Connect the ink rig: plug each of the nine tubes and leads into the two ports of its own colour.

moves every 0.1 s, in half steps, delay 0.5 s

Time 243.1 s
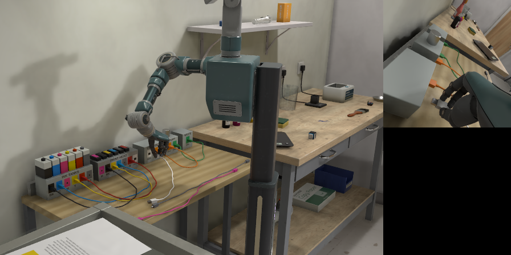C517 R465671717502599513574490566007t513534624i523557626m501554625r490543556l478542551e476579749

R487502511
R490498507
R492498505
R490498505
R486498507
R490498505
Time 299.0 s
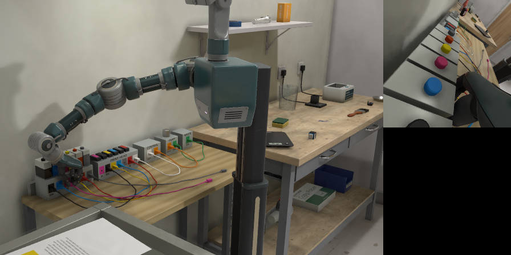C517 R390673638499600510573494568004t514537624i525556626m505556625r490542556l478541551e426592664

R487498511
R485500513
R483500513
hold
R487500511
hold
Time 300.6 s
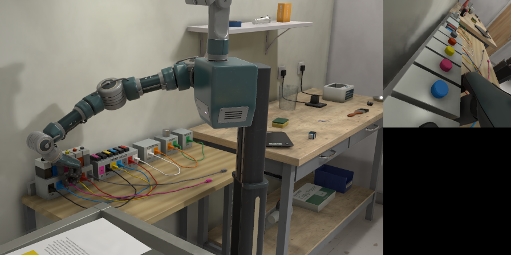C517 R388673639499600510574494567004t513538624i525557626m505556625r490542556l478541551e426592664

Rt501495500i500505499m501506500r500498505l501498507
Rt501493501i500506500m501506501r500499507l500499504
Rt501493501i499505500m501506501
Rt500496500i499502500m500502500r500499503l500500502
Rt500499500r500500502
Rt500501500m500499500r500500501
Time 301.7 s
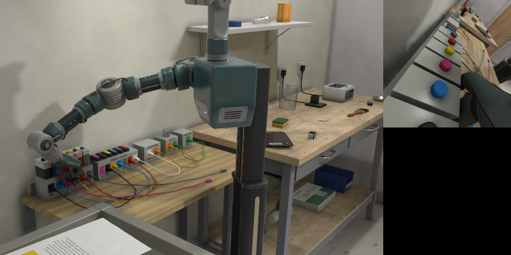C517 R388672639498599510573495568018t515530624i524563625m506563625r490540566l478540558e426592664

R578474476500488500500
R597476477500484500500
R606478474500482500500e495468518
R610478472500480500500e496460502
R608478474500480500500e498472494
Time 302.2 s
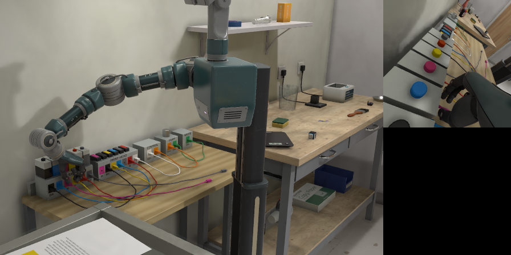C517 R397667635497599510571495570017t515531625i524563625m506563625r490540566l479539560e425588669

R597482477500484500500e499488488
R581486482500488500500e499492488
R561490485500490500500
R543492489502492500500
R523494492
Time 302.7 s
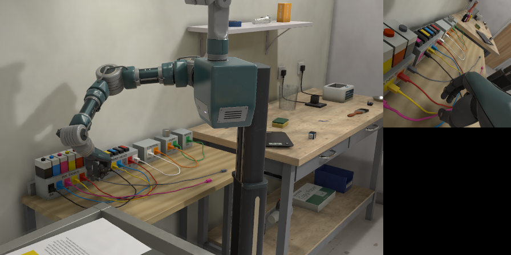C517 R424661629494599509558496582017t515531625i524563625m506563625r490540566l478539560e423580673

hold
hold
hold
B500500496
B501500486
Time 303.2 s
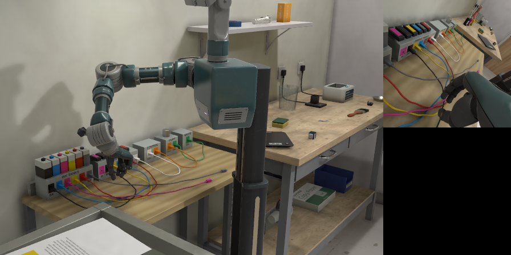C517 R435659626493599509552496585017t515531625i524563625m506563625r490540566l478539560e423578670

B503499471
B506499456
B507498444
B508498435
B508498429
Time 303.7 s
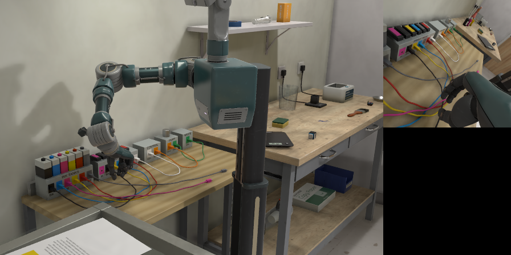C517 R435659627493599509553496585017t515531625i524563625m506563625r490540566l478539560e424578672

B508498427
B508498428
B508498432
B507498440
B506499451
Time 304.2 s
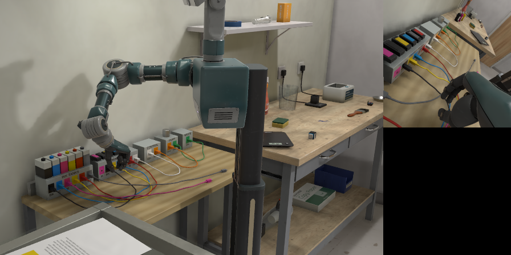C517 R431659649496599510570496571017t515531625i524563625m506563625r490540566l478539560e429578694

B504499464
R502500496500500500500 B502500478
B500500490
B499504490
R502498498 B498509477
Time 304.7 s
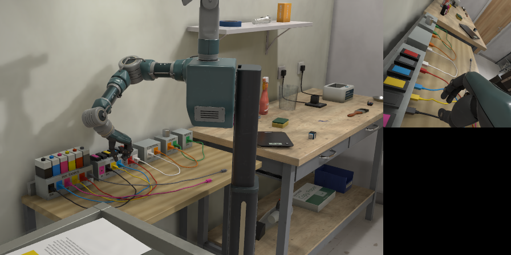C517 R432659673498599511585496553017t515531625i524563625m506563625r490540566l478539560e441578718

B497516460
B496521447
B496525437
B496527430
B496528427
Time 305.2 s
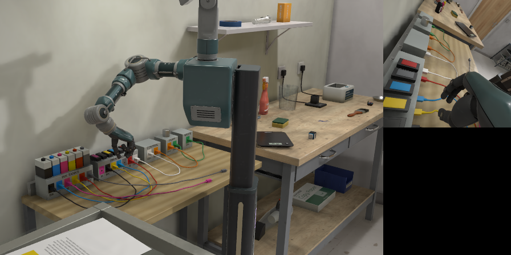C517 R434659678499599511588496547017t515531625i524563625m506563625r490540566l478539560e446578722

B496528428
B496527431
B496524438
B496520448
R502500498 B497515461
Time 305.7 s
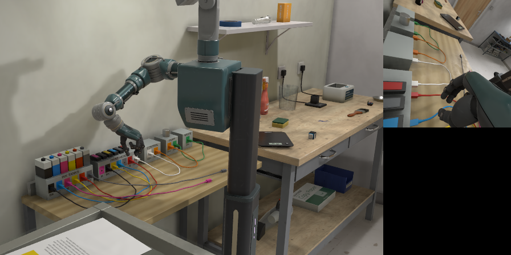C517 R444659686502599511597496525017t515531625i524563625m506563625r490540566l478539560e466578726

B498509475
B499504490
hold
hold
hold
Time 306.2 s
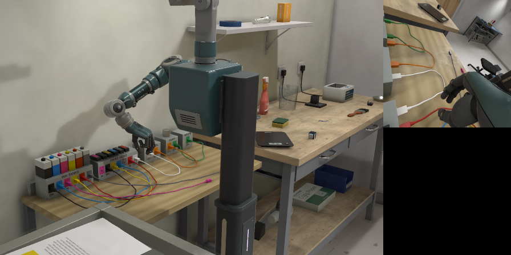C517 R454659690504599510600496503017t515531625i524563625m506563625r490540566l478539560e484578725

hold
R514502493500504500500t500498500i500502500m500502500
R529504488500512500500
R549508484500520500500
R565510479500524500500
